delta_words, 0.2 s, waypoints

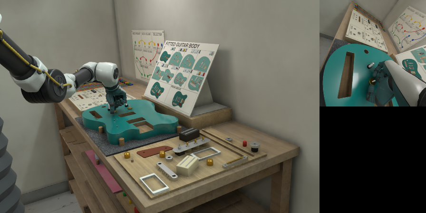R -223 382 1181, 0 100 0, 3 0 100, 13, tips 17 28 106, 19 66 108, 7 45 75, -10 41 67, -21 40 60. Base. Camera 1272, -2 30 95, 100 7 0

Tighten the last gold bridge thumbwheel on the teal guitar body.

R right 1 tipaway 0 close 4t487503500i511496500m500500500r500500499l500500500 B500500500
